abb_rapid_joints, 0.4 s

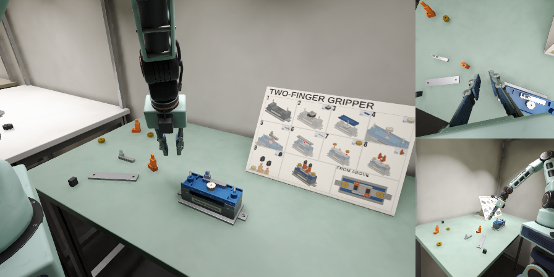R joints 46 35 63 136 -61 17 12, 426 137 127, 25 31 -92, 79 -62 0, 26. Torso joints 428. Base. Camera 123 -346 460, 60 65 -47, 74 -67 1
MoveAbsJ [46.2,35.0,62.8,135.5,-60.6,16.5,12.1], vmax, fine, tool0;
g_MoveTo 26.3;
Set_torso [428.4];
Set_base [0.0,0.0,0.0];

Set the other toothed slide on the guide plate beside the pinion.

MoveAbsJ [40.2,44.2,67.3,131.5,-62.4,24.1,2.3], vmax, fine, tool0;
g_MoveTo 29.3;
